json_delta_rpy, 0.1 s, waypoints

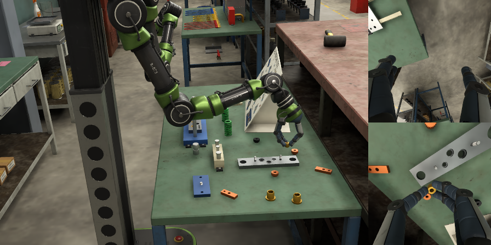R 614 -149 75, 0 -1 -100, -90 43 0, 7, tips 0 -11 145, 12 13 146, -12 13 147. L 101 619 246, -6 15 -99, -91 39 12, 126, tips 0 75 145, 12 -74 147, -12 -74 147. Base. Camera 299 -1566 822, -4 91 -41, 100 2 -6

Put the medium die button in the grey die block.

{"right": {"position": {"x": -27.2, "y": 24.4, "z": -14.2}, "rotation": {"roll": 0.4, "pitch": 0.1, "yaw": 4.2}, "grip": 0.00, "thumb": {"thumb_x": 0.0, "thumb_y": 5.7, "thumb_z": -2.4}, "index": {"index_x": 0.0, "index_y": -4.6, "index_z": -1.7}, "middle": {"middle_x": 0.0, "middle_y": -4.8, "middle_z": -2.4}}, "left": {"position": {"x": 0.2, "y": -0.1, "z": -0.2}, "rotation": {"roll": -0.7, "pitch": -0.4, "yaw": -0.4}}, "base": {"forward": 0.6, "left": -0.5, "turn_left": 0.0}}
